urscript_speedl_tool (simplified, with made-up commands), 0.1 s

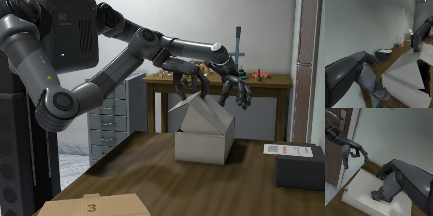R 94 223 1168, 26 96 10, 93 -22 -29, 45, tips 17 16 124, 26 76 125, 6 79 125, -13 41 62. L 230 280 1254, -30 78 -55, -60 29 75, 88, tips 17 6 124, 28 -99 125, 6 -99 124, -13 -40 67. Base. Camera 1192, 0 22 97, 100 1 0

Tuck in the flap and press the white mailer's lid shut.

right: speedl(in_tool([0.000, 0.000, 0.000, 0.00, 0.00, 0.00]), a=5)
right: rq_move(137)
right: set_thumb([0.000, 0.000, 0.000])
right: set_index([0.000, 0.000, 0.000])
right: set_middle([0.000, 0.000, 0.000])
right: set_ring([0.001, 0.003, 0.013])
left: speedl(in_tool([0.002, -0.027, 0.096, -0.41, 0.25, -0.52]), a=5)
left: rq_move(13)
left: set_thumb([0.000, 0.000, 0.000])
left: set_index([0.000, 0.000, 0.000])
left: set_middle([0.000, 0.000, 0.000])
left: set_ring([0.000, 0.000, 0.000])
set_base([0.000, 0.000, 0.00])
